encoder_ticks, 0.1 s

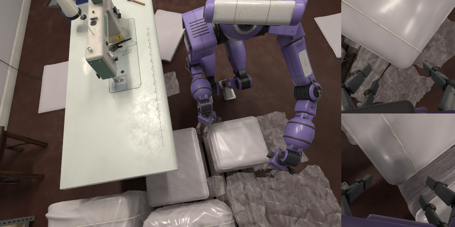R joints 22 2 6 123 3 -87 137, 425 -185 355, 24 5 -97, 68 -72 14, 128. L joints 87 38 -46 57 60 -78 -104, 714 119 369, -6 -9 -99, -71 71 -2, 128. Torso joints 141. Camera 805 -322 1642, -38 -7 -92, 15 98 -14
2296,2066,2113,3449,2079,1061,3602,128,3040,2476,1530,2701,2727,1155,865,128,141

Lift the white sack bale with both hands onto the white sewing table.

2294,2063,2112,3397,2078,1117,3597,128,3035,2448,1522,2643,2717,1197,840,128,141
